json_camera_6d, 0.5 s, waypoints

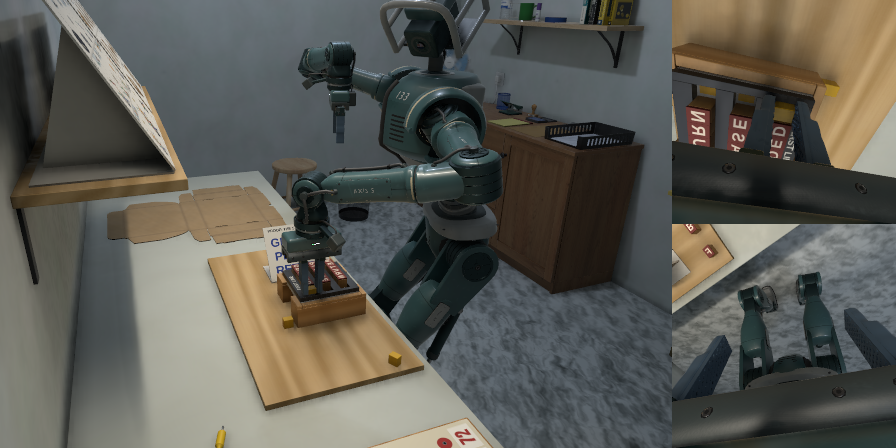R 6 -248 1472, -1 92 38, -7 -38 92, 110. L -50 128 1091, -2 92 38, -93 13 -35, 19. Base. Camera 628, 1 -92 -39
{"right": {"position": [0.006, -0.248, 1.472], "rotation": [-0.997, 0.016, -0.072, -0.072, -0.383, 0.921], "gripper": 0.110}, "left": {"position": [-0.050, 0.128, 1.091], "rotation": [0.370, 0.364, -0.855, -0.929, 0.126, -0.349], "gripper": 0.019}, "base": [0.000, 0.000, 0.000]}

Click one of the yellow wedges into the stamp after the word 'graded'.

{"right": {"position": [0.005, -0.248, 1.471], "rotation": [-0.997, 0.018, -0.071, -0.072, -0.385, 0.920], "gripper": 0.110}, "left": {"position": [-0.050, 0.137, 1.095], "rotation": [0.369, 0.364, -0.855, -0.929, 0.131, -0.345], "gripper": 0.010}, "base": [0.000, 0.000, 0.000]}
